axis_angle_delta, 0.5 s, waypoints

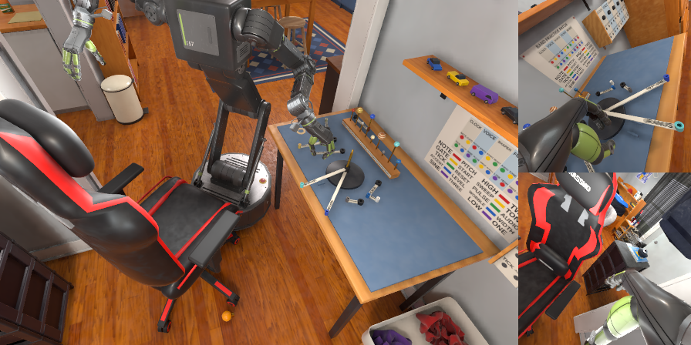R 380 -290 1109, 0 0 -100, 100 0 0, 96, tips 15 -12 123, 21 106 124, 4 106 125, -13 107 122, -28 104 102. L 138 538 820, 4 7 -100, 8 -100 -6, 26, tips 15 -27 124, 24 -67 125, 6 -67 125, -10 -40 66, -21 -39 60. Base. Camera 971 679 1604, -60 -30 -74, -44 90 -1

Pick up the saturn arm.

right position: 0.0 -0.1 0.1; rotation: -0.40 -0.92 -0.07 0.1; thumb: 0.0 0.0 0.0
left position: -10.3 -10.7 -5.9; rotation: 0.39 0.21 0.90 28.5; gripper: 2.6; thumb: 0.0 0.0 0.0; index: 0.0 0.0 0.0; middle: 0.0 0.0 0.0; ring: 0.0 0.0 0.0; little: 0.0 0.0 0.0
base: 0.0 0.0 0.0
